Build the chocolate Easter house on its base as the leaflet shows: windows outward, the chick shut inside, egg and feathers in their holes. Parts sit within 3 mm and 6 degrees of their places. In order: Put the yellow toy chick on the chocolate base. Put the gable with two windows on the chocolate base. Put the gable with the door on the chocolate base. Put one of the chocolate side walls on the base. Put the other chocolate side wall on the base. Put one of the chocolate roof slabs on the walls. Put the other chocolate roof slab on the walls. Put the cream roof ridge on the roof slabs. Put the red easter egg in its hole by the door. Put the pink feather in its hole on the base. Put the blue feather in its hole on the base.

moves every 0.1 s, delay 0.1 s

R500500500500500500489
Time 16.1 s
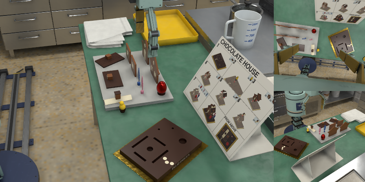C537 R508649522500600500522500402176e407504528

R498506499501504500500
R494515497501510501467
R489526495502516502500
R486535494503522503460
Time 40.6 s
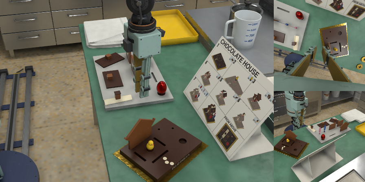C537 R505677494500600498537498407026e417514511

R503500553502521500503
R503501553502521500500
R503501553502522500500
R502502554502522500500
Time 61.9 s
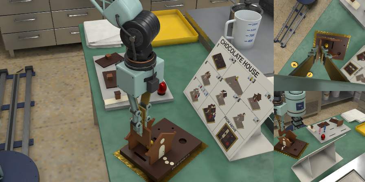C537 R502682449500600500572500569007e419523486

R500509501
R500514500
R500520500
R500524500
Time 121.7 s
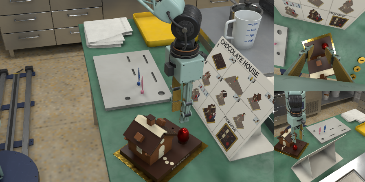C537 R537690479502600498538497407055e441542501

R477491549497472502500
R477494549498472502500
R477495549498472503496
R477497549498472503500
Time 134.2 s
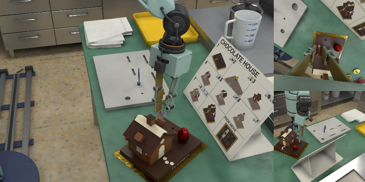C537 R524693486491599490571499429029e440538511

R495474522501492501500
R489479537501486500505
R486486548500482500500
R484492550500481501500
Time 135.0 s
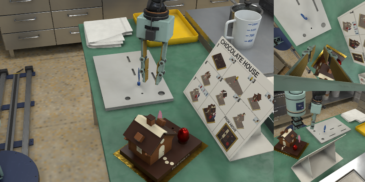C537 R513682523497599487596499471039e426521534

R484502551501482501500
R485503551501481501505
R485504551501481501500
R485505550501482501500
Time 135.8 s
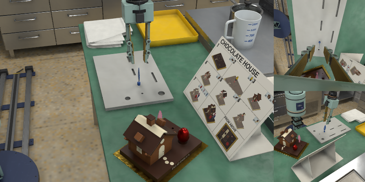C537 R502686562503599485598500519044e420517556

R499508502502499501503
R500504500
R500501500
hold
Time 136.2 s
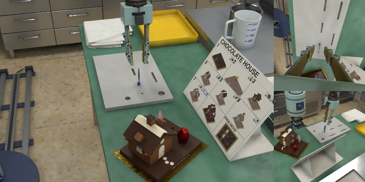C537 R502689563503599486598500521047e421518558

hold
hold
hold
R500509499500499500496
R501519497499499500492
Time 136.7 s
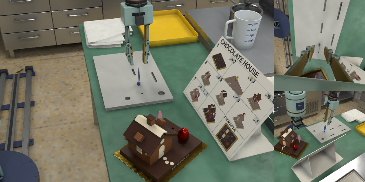C537 R502689563503599487598500521047e421518557

R501525496
R501526497500500499490
R501527497
R501527496500500499496
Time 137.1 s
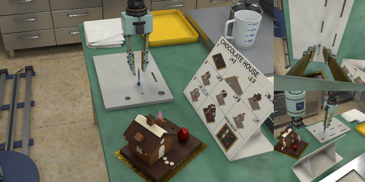C537 R502700562503599486598500522035e427524558

R500527496
R500525496
R500522497
R501516498
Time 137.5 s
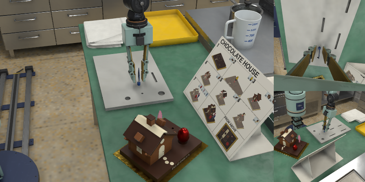C537 R502712560503599486598500522031e433531558

R500508499
R500502499500500500497
R500499500
hold
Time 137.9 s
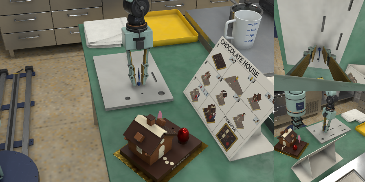C537 R502715560503599486598500522031e435533558

R500500500500500500495
hold
hold
R500501500500500500487
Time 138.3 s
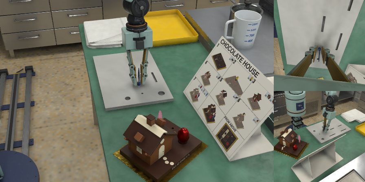C537 R502715560503599486598500522023e435533558

hold
R500500500
hold
R500500500500500500496
R501500500500500500504
hold
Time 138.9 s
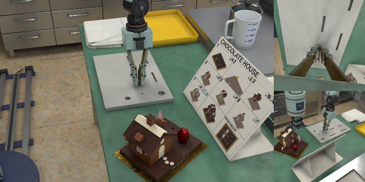C537 R502715560503599486598500522013e435533558

R500500500
hold
R500498500
R500490500
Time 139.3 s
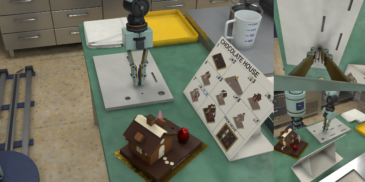C537 R502715560503599486598500522013e435533558

R501483497500501500500
R507482483501506500500
R514486468501512501500
R519490457501517501500
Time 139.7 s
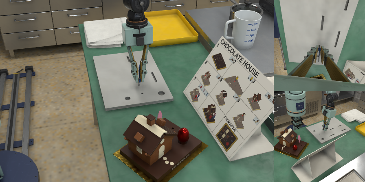C537 R504709557504599486598499518013e433530556

R522493452501519500500
R523495449500520500500
R523496449499520500500
R522497450499520500500
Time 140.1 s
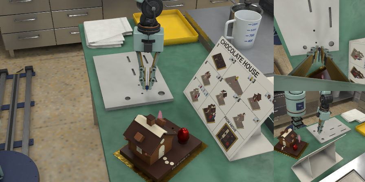C537 R513705537498599489600501490013e437532541

R522497449498519499500
R523497449498519499500
R523498450498520499500
R523499450498520500500
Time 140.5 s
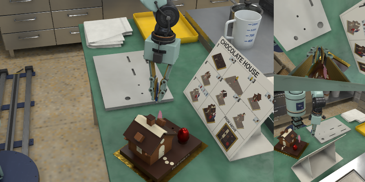C537 R522704514494599490592502461013e442538527

R522500451498519500500
R521503453497518499500
R518506459497516499500
R512509474498509499500
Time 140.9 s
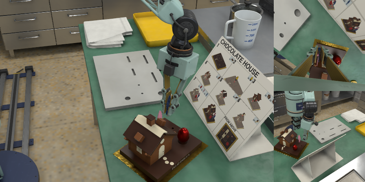C537 R531704493489599491576502435013e447548514

R506511489498504499500
R502508497
R501505500
hold
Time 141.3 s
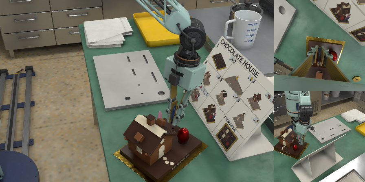C537 R535707485489599491569501428013e450554509

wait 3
R500500500
hold
hold
R500501500
R500502500500501499500
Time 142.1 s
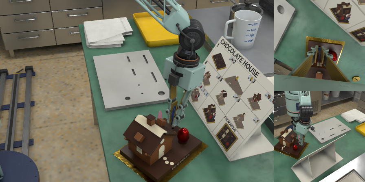C537 R535708485489599490570500428013e450554510

R500504500
R500504500
R500505500
R500505500
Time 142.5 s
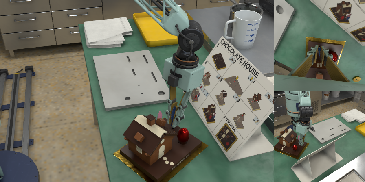C537 R535709485490599490569500428013e451554510

R500505500
R500505500
R500505500
R500505500
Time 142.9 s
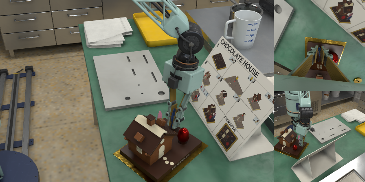C537 R535711485490599490569500428013e451555509

R500504500
hold
hold
R500501500500500500516
hold
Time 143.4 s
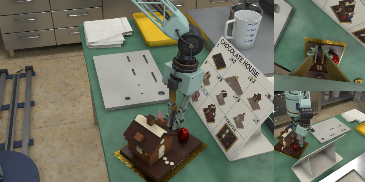C537 R535713485490599490569500428013e452556509

hold
hold
hold
hold
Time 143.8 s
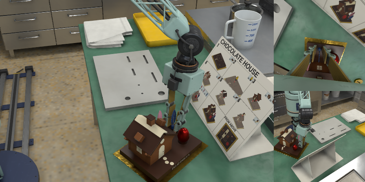C537 R535713485490599490569500428029e452556509

R500498500
R501489501
R502479502
R502472503
R503470503
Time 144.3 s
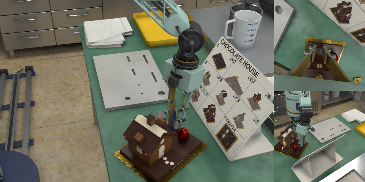C537 R535708486490599490569499428029e450554510

R503470503
R503469503
R501468503
R499466503500499501504
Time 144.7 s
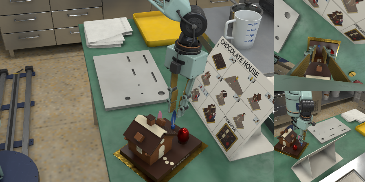C537 R537695487491599490569499428029e446547511

R494458502
R488453502501500501521
R478459504
R471470505500500501530
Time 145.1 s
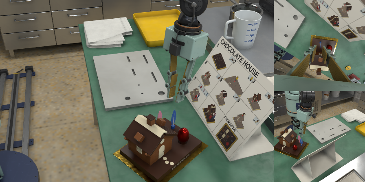C537 R534677488491599490570499429029e439537513

R474482505
R482490503
R491498502
R496499501
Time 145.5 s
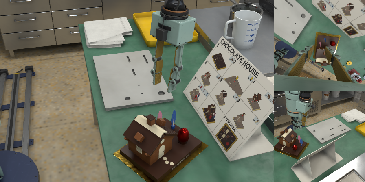C537 R524668490492599490570498429059e430525515

R498500500
hold
hold
hold
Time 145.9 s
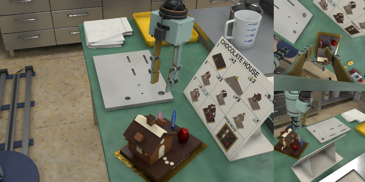C537 R522667490490599490570500429059e429525515

hold
hold
hold
hold
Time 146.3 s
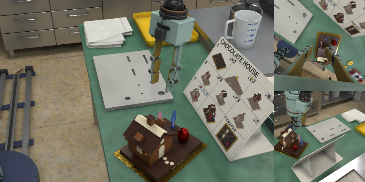C537 R523667490490599490570500429059e430525515

hold
hold
hold
hold
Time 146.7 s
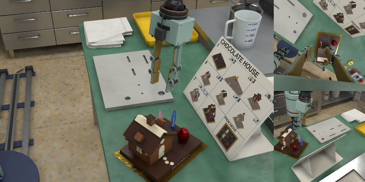C537 R523667490490599490570500429059e430525515

done
